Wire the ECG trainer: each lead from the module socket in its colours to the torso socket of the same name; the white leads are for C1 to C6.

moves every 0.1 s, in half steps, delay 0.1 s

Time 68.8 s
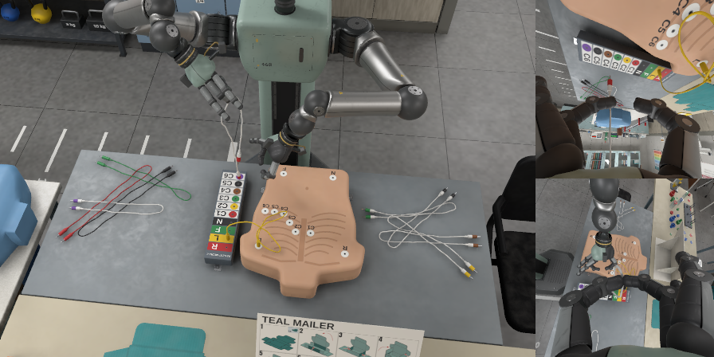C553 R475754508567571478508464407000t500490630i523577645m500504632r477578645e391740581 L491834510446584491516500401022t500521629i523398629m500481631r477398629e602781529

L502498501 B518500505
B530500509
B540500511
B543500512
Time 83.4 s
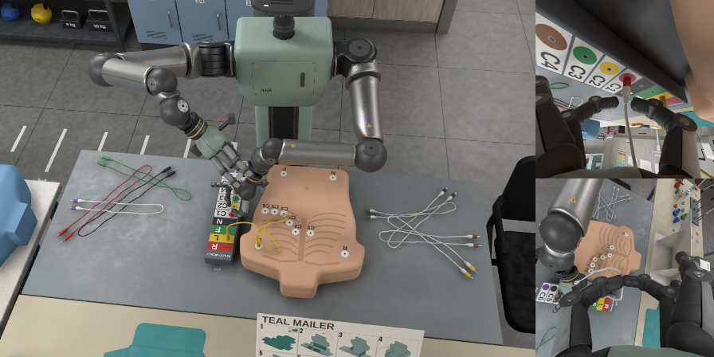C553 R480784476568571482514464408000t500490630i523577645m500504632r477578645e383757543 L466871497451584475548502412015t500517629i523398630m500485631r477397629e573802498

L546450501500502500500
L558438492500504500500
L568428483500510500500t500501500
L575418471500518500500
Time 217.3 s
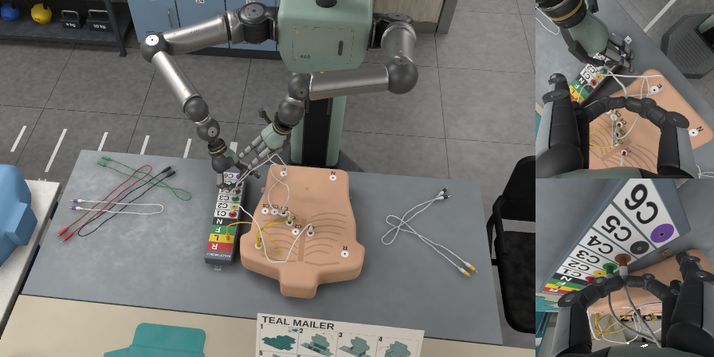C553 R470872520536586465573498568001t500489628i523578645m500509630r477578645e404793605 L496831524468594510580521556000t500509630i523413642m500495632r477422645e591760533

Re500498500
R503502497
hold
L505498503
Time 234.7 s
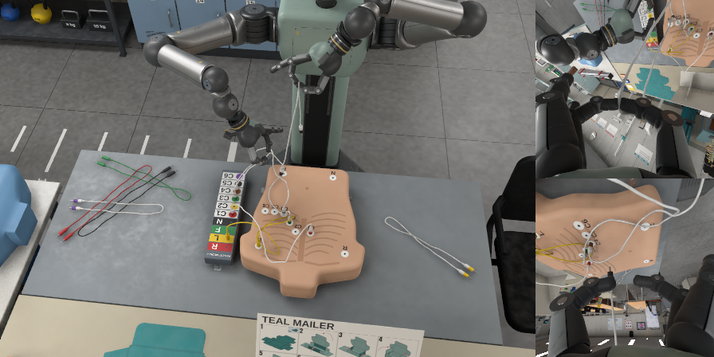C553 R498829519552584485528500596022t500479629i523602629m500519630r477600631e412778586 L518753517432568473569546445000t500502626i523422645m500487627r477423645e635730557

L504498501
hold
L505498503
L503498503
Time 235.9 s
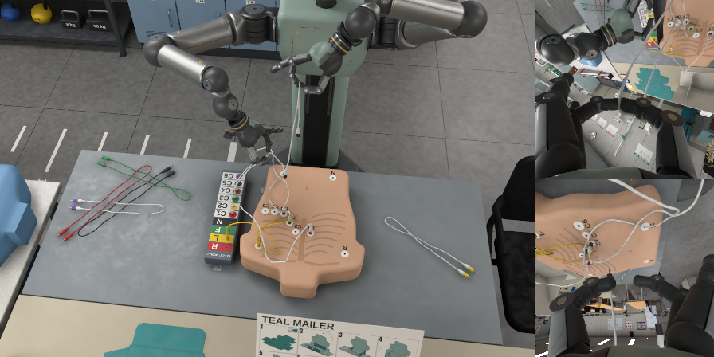C553 R498829519552584485528500596022t500479629i523602629m500519630r477600631e412778586 L518753517432568473569546445000t500502626i523422645m500487627r477423645e636730557

hold
hold
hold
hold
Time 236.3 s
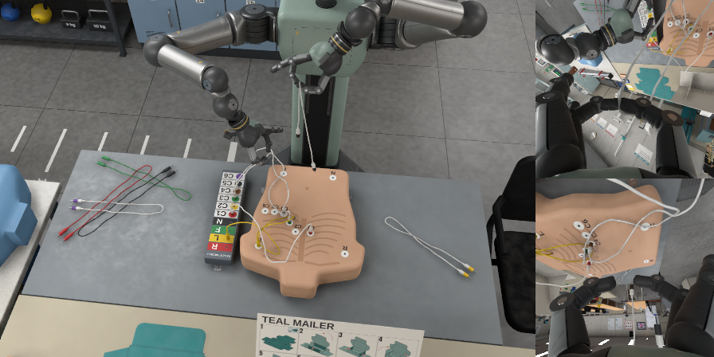C553 R498829519552584485528500596022t500479629i523602629m500519630r477600631e412778586 L518753517432568473569546445000t500502626i523422645m500487627r477423645e636730557

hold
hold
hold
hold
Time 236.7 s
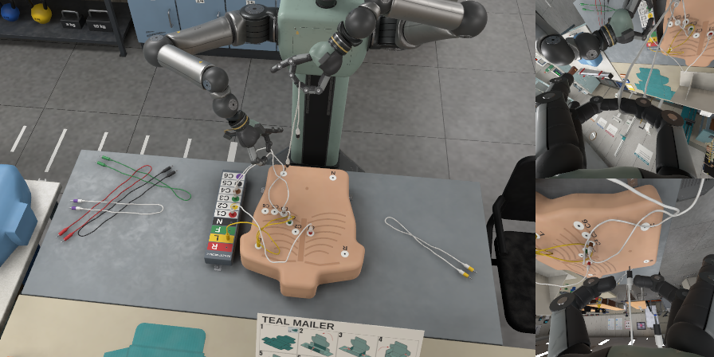C553 R498829519552584485528500596022t500479629i523602629m500519630r477600631e412778586 L518753517432568473569546445000t500502626i523422645m500487627r477423645e636730557

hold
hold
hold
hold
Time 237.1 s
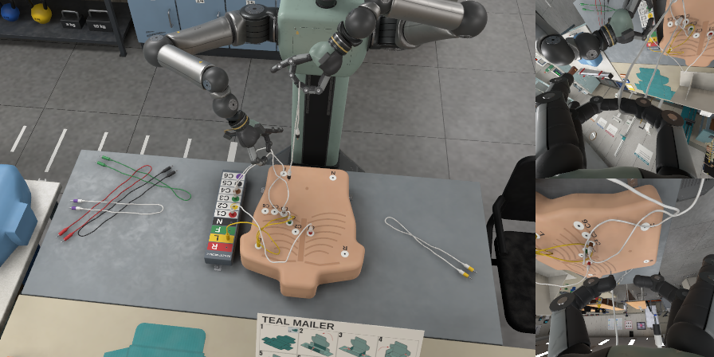C553 R498829519552584485528500596022t500479629i523602629m500519630r477600631e412778586 L518753517432568473569546445000t500502626i523422645m500487627r477423645e636730557

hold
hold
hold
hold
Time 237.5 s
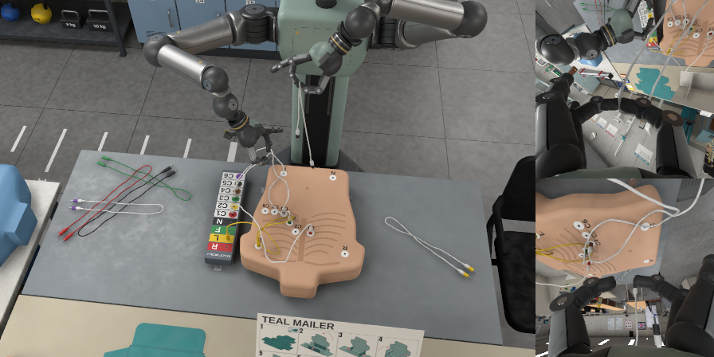C553 R498829519552584485528500596022t500479629i523602629m500519630r477600631e412778586 L518753517432568473569546445000t500502626i523422645m500487627r477423645e636730557

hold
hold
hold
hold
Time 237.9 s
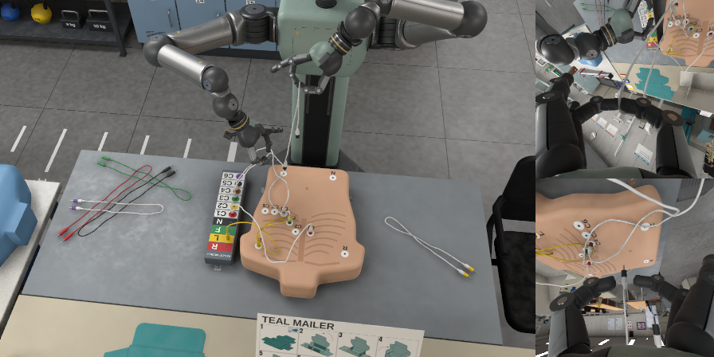C553 R498829519552584485528500596022t500479629i523602629m500519630r477600631e412778586 L518753517432568473569546445000t500502626i523422645m500487627r477423645e636730557

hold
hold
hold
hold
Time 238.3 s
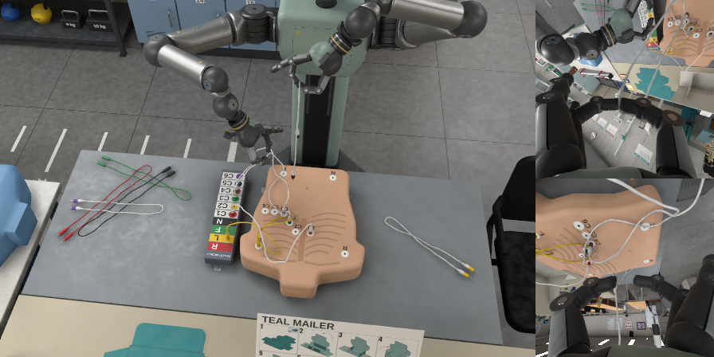C553 R498829519552584485528500596022t500479629i523602629m500519630r477600631e412778586 L518753517432568473569546445000t500502626i523422645m500487627r477423645e636730557

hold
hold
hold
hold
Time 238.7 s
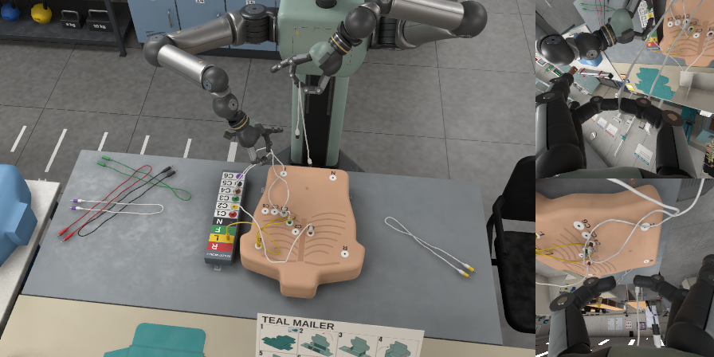C553 R498829519552584485528500596022t500479629i523602629m500519630r477600631e412778586 L518753517432568473569546445000t500502626i523422645m500487627r477423645e636730557

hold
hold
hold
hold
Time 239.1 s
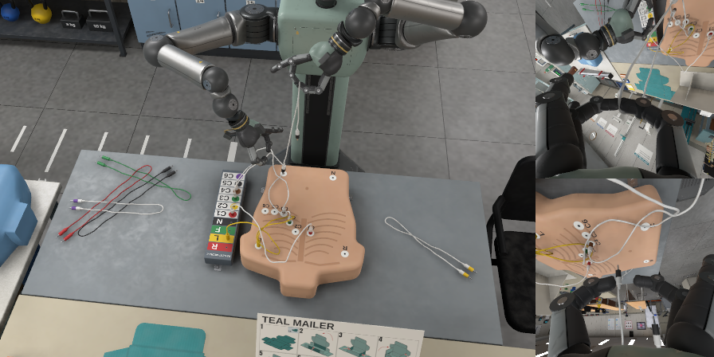C553 R498829519552584485528500596022t500479629i523602629m500519630r477600631e412778586 L518753517432568473569546445000t500502626i523422645m500487627r477423645e636730557

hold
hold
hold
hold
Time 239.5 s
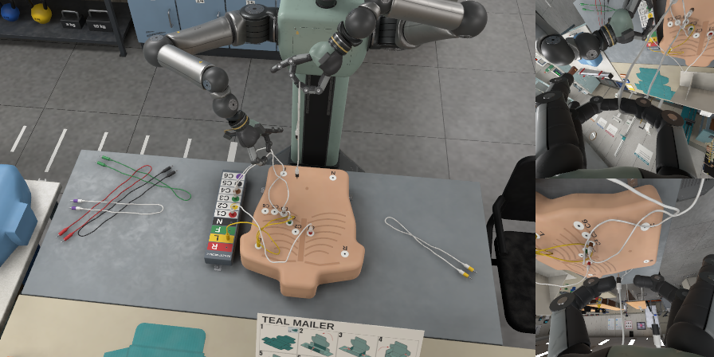C553 R498829519552584485528500596022t500479629i523602629m500519630r477600631e412778586 L518753517432568473569546445000t500502626i523422645m500487627r477423645e636730557

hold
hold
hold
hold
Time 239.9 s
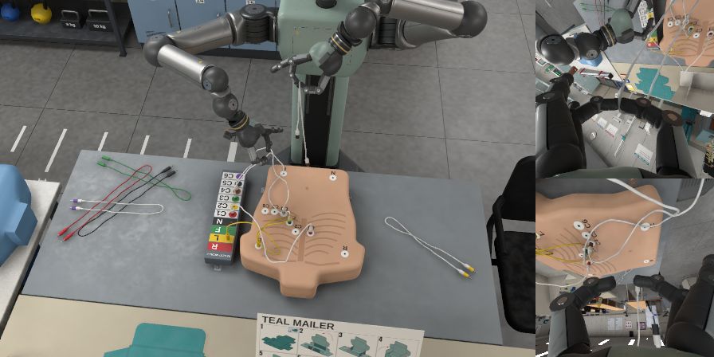C553 R498829519552584485528500596022t500479629i523602629m500519630r477600631e412778586 L518753517432568473569546445000t500502626i523422645m500487627r477423645e636730557

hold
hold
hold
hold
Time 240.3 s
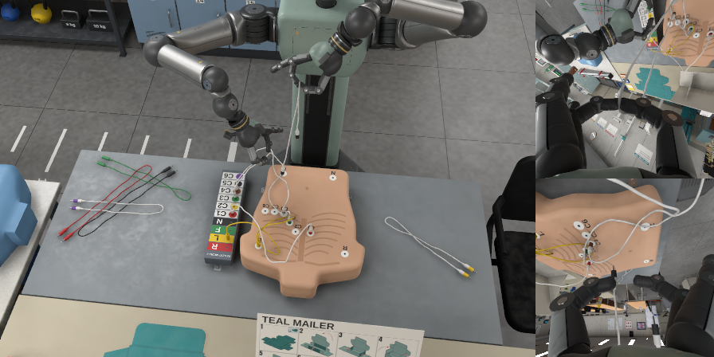C553 R498829519552584485528500596022t500479629i523602629m500519630r477600631e412778586 L518753517432568473569546445000t500502626i523422645m500487627r477423645e636730557

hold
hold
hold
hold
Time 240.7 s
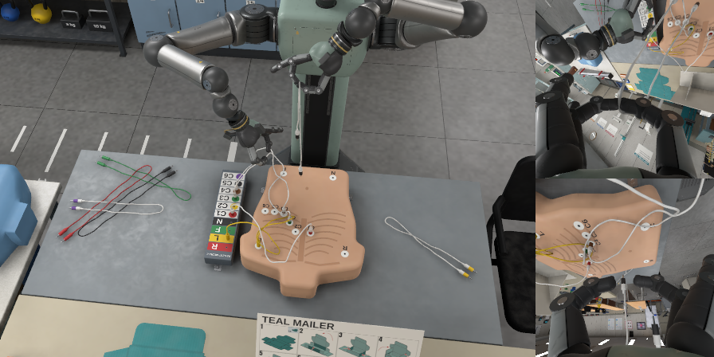C553 R498829519552584485528500596022t500479629i523602629m500519630r477600631e412778586 L518753517432568473569546445000t500502626i523422645m500487627r477423645e636730557

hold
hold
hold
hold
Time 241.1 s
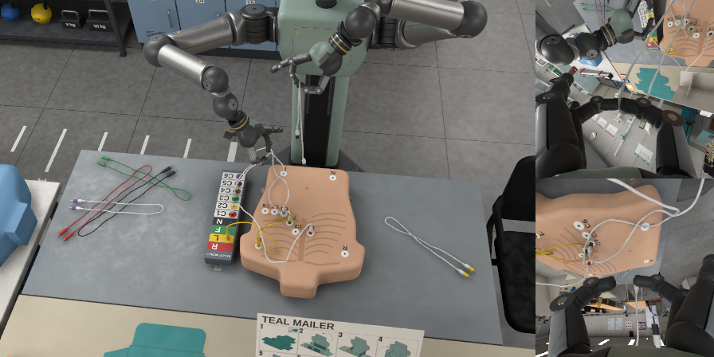C553 R498829519552584485528500596022t500479629i523602629m500519630r477600631e412778586 L518753517432568473569546445000t500502626i523422645m500487627r477423645e636730557

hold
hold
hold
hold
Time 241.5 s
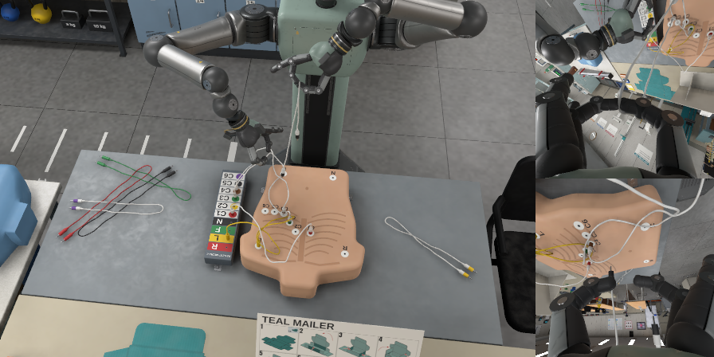C553 R498829519552584485528500596022t500479629i523602629m500519630r477600631e412778586 L518753517432568473569546445000t500502626i523422645m500487627r477423645e636730557

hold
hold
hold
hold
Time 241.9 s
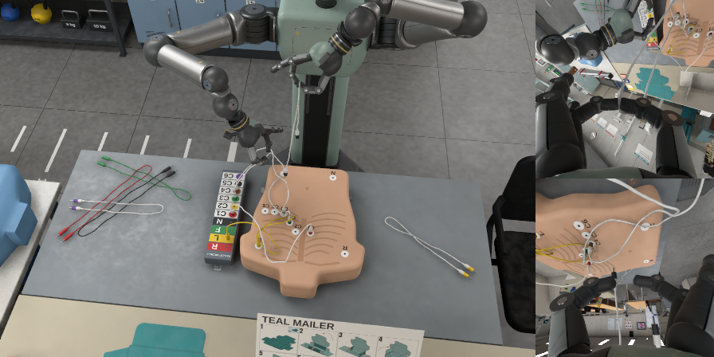C553 R498829519552584485528500596022t500479629i523602629m500519630r477600631e412778586 L518753517432568473569546445000t500502626i523422645m500487627r477423645e636730557

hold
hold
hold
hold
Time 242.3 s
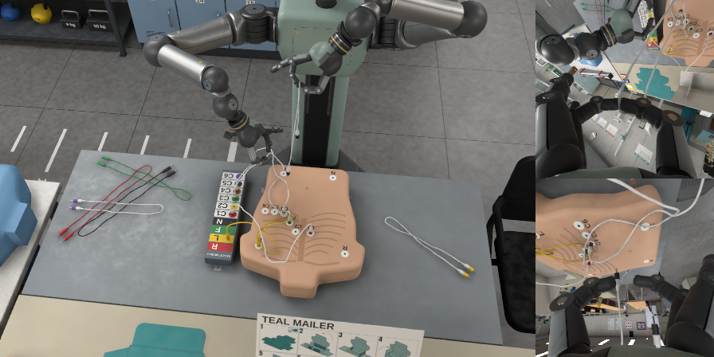C553 R498829519552584485528500596022t500479629i523602629m500519630r477600631e412778586 L518753517432568473569546445000t500502626i523422645m500487627r477423645e636730557

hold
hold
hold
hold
